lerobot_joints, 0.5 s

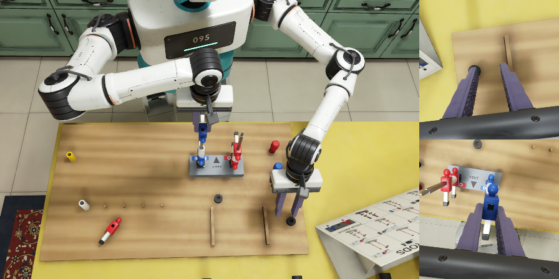R joints 116 25 -84 104 -63 100 99, 368 -65 286, 0 0 -100, -30 -96 0, 21. L joints 87 27 -87 79 -106 74 37, 626 116 109, 35 -11 -93, -28 -96 0, 38. Torso joints 294. Base. Camera 766 -221 1103, -39 18 -90, 32 95 5
{"right_j1.pos": 115.6, "right_j2.pos": 25.0, "right_j3.pos": -84.4, "right_j4.pos": 103.7, "right_j5.pos": -63.2, "right_j6.pos": 99.8, "right_j7.pos": 99.4, "right_grip.pos": 17, "left_j1.pos": 86.8, "left_j2.pos": 27.5, "left_j3.pos": -86.7, "left_j4.pos": 79.4, "left_j5.pos": -105.9, "left_j6.pos": 73.7, "left_j7.pos": 37.0, "left_grip.pos": 30, "t1.pos": 294.2, "forward.pos": 0.0, "left.pos": 0.0, "turn_left.pos": 0.0}

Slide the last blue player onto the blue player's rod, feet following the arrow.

{"right_j1.pos": 109.9, "right_j2.pos": 26.3, "right_j3.pos": -88.3, "right_j4.pos": 109.6, "right_j5.pos": -69.6, "right_j6.pos": 93.8, "right_j7.pos": 101.4, "right_grip.pos": 0, "left_j1.pos": 86.8, "left_j2.pos": 27.5, "left_j3.pos": -86.7, "left_j4.pos": 79.4, "left_j5.pos": -105.9, "left_j6.pos": 73.7, "left_j7.pos": 37.0, "left_grip.pos": 30, "t1.pos": 294.2, "forward.pos": 0.0, "left.pos": 0.0, "turn_left.pos": 0.0}
